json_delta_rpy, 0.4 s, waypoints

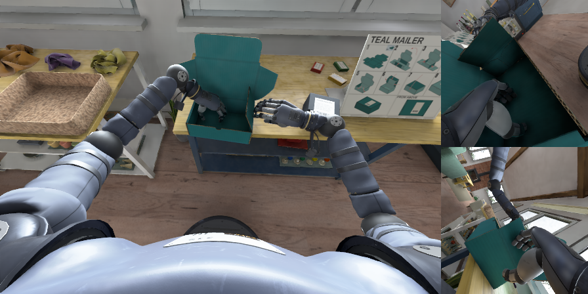R 528 -129 839, 52 63 -58, -17 74 66, 55, tips 15 10 125, 21 80 125, 4 82 126, -13 83 122, -27 82 110. L 577 65 767, 8 -1 -100, 4 100 -1, 59, tips 15 -9 124, 21 -82 125, 4 -82 125, -13 -85 122, -27 -87 109. Base. Head 3 59. Camera 114 3 1289, 52 3 -85, 5 -100 0

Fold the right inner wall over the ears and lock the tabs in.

{"right": {"position": {"x": 11.6, "y": 34.9, "z": -12.2}, "rotation": {"roll": -2.3, "pitch": 0.0, "yaw": 3.4}, "grip": 0.51, "thumb": {"thumb_x": 0.0, "thumb_y": 1.0, "thumb_z": 0.0}, "index": {"index_x": 0.0, "index_y": -2.0, "index_z": 1.0}, "middle": {"middle_x": 0.0, "middle_y": -3.5, "middle_z": 0.0}, "ring": {"ring_x": 0.0, "ring_y": -4.6, "ring_z": 0.0}, "little": {"little_x": 0.0, "little_y": -2.0, "little_z": 0.0}}, "left": {"position": {"x": -0.5, "y": 1.5, "z": -15.2}, "rotation": {"roll": -0.7, "pitch": 0.7, "yaw": -0.1}, "grip": 0.59, "thumb": {"thumb_x": -0.2, "thumb_y": -3.5, "thumb_z": 0.0}, "index": {"index_x": -0.2, "index_y": -0.5, "index_z": 0.1}, "middle": {"middle_x": 0.0, "middle_y": -2.1, "middle_z": 0.1}, "ring": {"ring_x": 0.0, "ring_y": -0.2, "ring_z": 0.0}, "little": {"little_x": 0.1, "little_y": 0.2, "little_z": 0.1}}}
